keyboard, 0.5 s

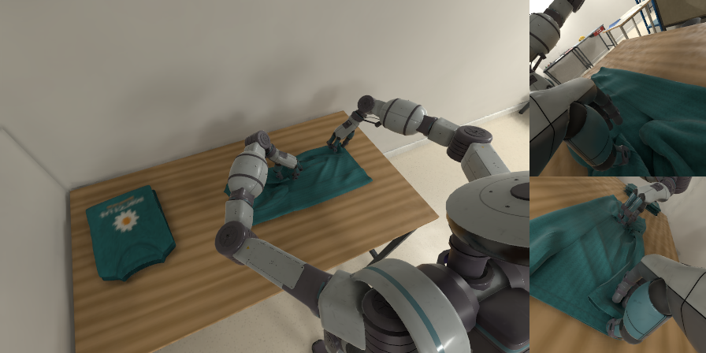R 422 1057 977, 1 100 0, -92 1 -40, 31, tips 21 33 153, 30 85 154, 6 85 154. L 138 1041 768, 13 99 0, -99 13 0, 40, tips 21 -28 153, 30 -88 155, 6 -88 154. Base. Camera 1080, 2 81 59, 100 -3 0

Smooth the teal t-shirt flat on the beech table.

L> f7
